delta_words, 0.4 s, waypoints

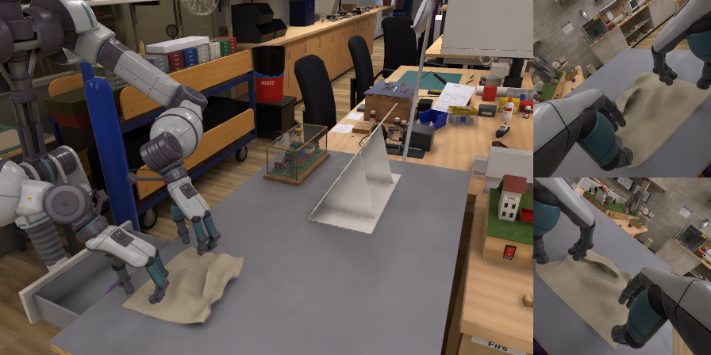R -298 615 714, 0 100 0, 97 0 -25, 46, tips 21 25 153, 30 91 155, 6 92 154. L -209 612 886, -1 100 0, -77 0 64, 46, tips 21 -25 153, 30 -91 154, 6 -91 154. Base. Camera 1506, -1 44 90, 100 3 0

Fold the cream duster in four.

R right 1 down 22 near 2 cw 2 close 1t500500500i500500500m500500500 L left 3 down 26 near 1 ccw 3 open 1t500500500i500500500m500500501 B500500500
